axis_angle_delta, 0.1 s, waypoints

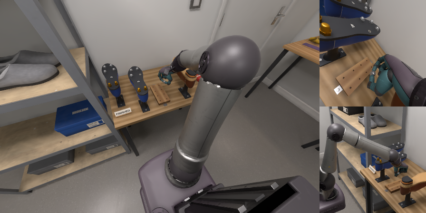R 526 -140 121, 0 0 -100, 94 35 0, 5, tips 18 32 107, 19 60 108, 7 45 63, -10 41 57, -22 41 52. Base. Camera 10 123 626, 56 -25 -79, -40 -91 0

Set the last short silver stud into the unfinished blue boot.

position: 0.1 0.3 6.7; rotation: 0.04 0.25 -0.97 0.9; gripper: 0.0; thumb: 0.1 0.8 -0.3; index: 0.1 -0.9 -0.4; middle: 0.0 0.0 0.0; ring: 0.0 0.0 0.0; little: 0.1 -0.1 0.0
base: 0.0 0.0 0.0
